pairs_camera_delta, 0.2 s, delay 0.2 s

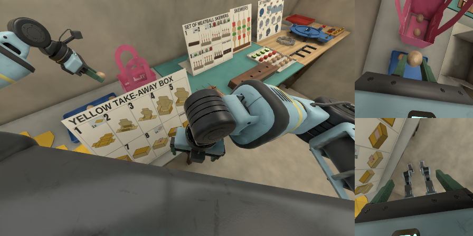R 51 114 373, 0 56 83, 99 13 -9, 110. L -349 -182 524, 35 29 89, 63 63 -45, 36. Base. Camera 532, 0 -56 -83

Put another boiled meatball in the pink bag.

R: position x=+0 y=+0 z=+0 | L: position x=+5 y=-10 z=-4 rotation rx=+1.8 ry=+3.2 rz=+3.7 grip=-3 | base forward=+0 left=+0 turn_left=+0.0
